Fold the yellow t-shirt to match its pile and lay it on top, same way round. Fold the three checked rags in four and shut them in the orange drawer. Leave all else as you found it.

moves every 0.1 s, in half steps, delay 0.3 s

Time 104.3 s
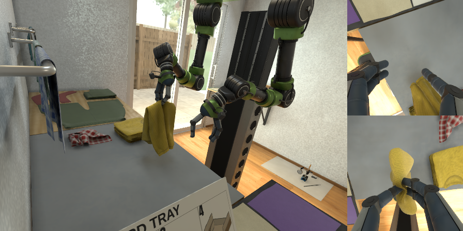C521 R493563465489599492443500582000t500488644i512501645m488504647e540547543 L541580422485598489403483481069t500544645i512458647m488457646e640540477

hold
hold
hold
hold
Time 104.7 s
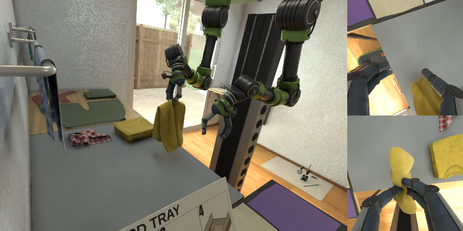C521 R502562471489599492443500582000t500488644i512501645m488504647e546547548 L550580428485598489403483481069t500544645i512458647m488457646e646540482

hold
R508496505
hold
hold
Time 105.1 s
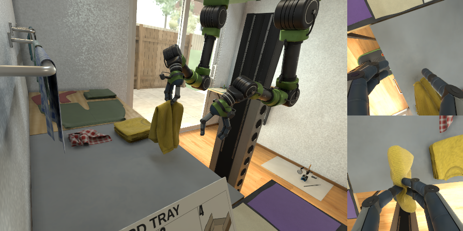C521 R500563470489599492443500582000t500488644i512501645m488504647e546547548 L548581427486598490403484481069t500544645i512458647m488457646e646540482

hold
hold
hold
hold
